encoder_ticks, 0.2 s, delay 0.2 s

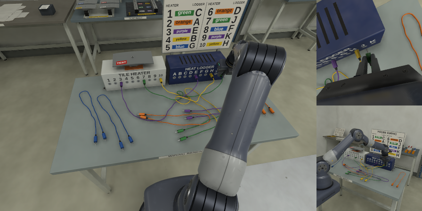R joints 32 55 53 14 51 -32, 656 -307 88, 42 -4 -91, -11 -99 -1, 13. Torso joints 447. Base. Head -9 50. Camera 17 160 648, 63 -11 -77, -15 -99 1
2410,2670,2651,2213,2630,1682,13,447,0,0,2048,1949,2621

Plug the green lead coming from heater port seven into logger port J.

2411,2701,2641,2248,2626,1586,0,447,0,0,2048,1949,2621
